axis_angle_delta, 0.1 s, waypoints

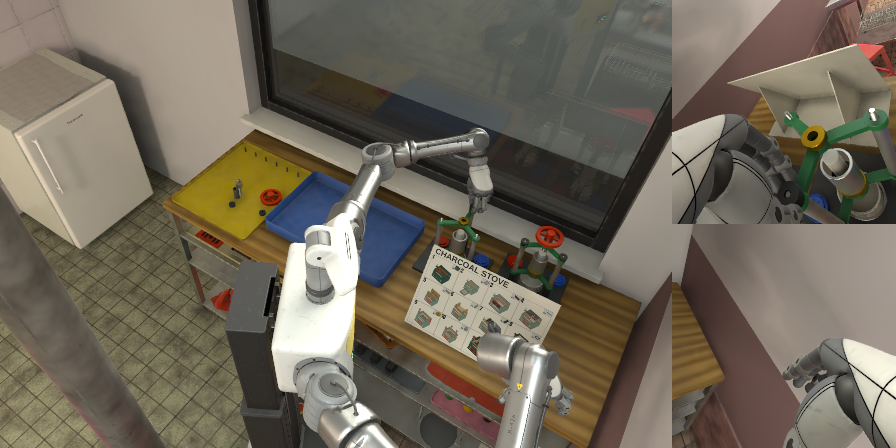R 533 -176 1255, 0 0 -100, 100 0 0, 104, tips 9 -10 133, 25 112 135, 6 113 135, -11 113 131. L 519 629 1038, 1 0 -100, -32 95 0, 20, tips 16 -32 134, 26 -69 135, 6 -69 135, -11 -47 60. Base. Camera 159 -740 2407, -6 67 -74, 100 8 -1

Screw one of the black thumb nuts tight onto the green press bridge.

right position: 0.0 -0.1 0.0; rotation: 0.99 -0.11 0.05 0.2; thumb: 0.0 0.0 0.0; middle: 0.0 0.0 0.0; ring: 0.0 0.0 0.0
left position: 0.0 -0.2 0.2; rotation: -0.01 0.03 -1.00 19.0; gripper: 2.1; thumb: 0.0 0.0 0.0; index: -0.1 -0.1 0.0; middle: 0.0 0.0 0.0; ring: 0.0 0.1 0.0
base: 0.0 0.0 0.0
